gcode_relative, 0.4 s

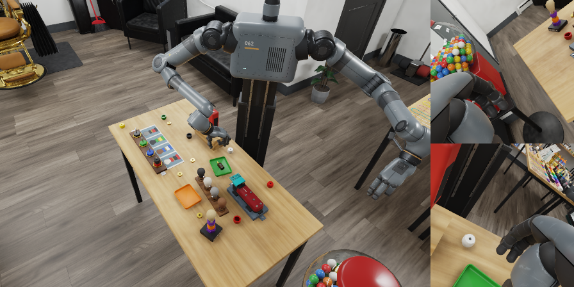R 263 -164 143, -1 0 -100, -54 84 1, 52, tips 17 13 123, 27 81 124, 6 81 124, -13 41 67. L 517 470 284, 0 0 -100, -77 64 0, 58, tips 17 -10 124, 27 -84 125, 6 -85 125, -13 -40 66. Base. Camera 1205 -6 1064, -71 -13 -69, -19 98 1

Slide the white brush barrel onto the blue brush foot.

T1 G91 G1 X-75.8 Y44.1 Z-38.3 A0.2 B-0.3 C25.5 S51.4
T2 G91 G1 X0.0 Y0.0 Z0.0 A0.0 B0.0 C0.0 S58.2
